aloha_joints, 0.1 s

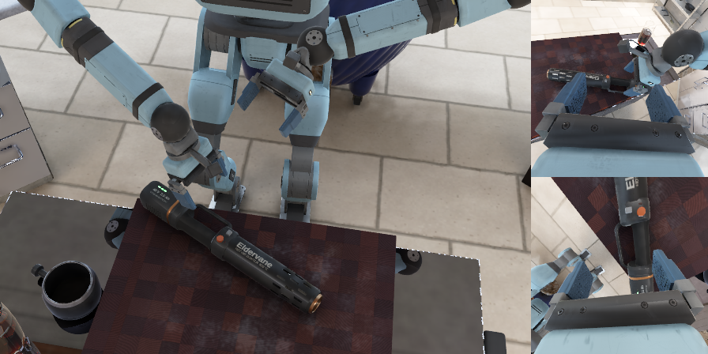R joints 101 17 -113 80 -71 52 -6, 689 -11 1096, 13 34 -93, 89 -46 -4, 94. L joints 116 41 -115 120 -146 40 -91, 617 107 1259, 78 -46 -42, -49 -87 6, 94. Torso joints 387. Camera 1430 231 2135, -60 -9 -79, -16 99 1
[2.018, 0.723, -2.011, 2.095, -2.556, 0.700, -1.596, 1.00, 1.756, 0.293, -1.970, 1.394, -1.242, 0.901, -0.098, 1.00, 0.387]

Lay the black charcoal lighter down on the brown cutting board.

done
